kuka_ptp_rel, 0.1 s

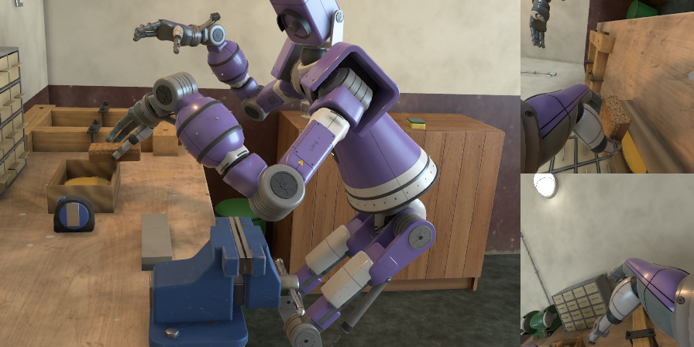R joints 54 57 18 123 -94 53 -125, 499 -240 312, 37 86 -35, 89 -22 41, 96, tips 15 -12 123, 21 106 124, 4 106 125, -13 107 122. L joints 72 39 -16 111 69 -78 -67, 584 170 101, 69 0 -72, 0 100 0, 57, tips 16 -11 124, 21 -82 125, 4 -82 125, -13 -77 121. Torso joints 357. Camera 483 1456 438, -16 -94 -29, -99 16 5

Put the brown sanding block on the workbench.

L: PTP_REL {A1 -1.76, A2 0.62, A3 0.20, A4 4.81, A5 -0.89, A6 -0.43, A7 3.65}
L: GRIP(41.6)
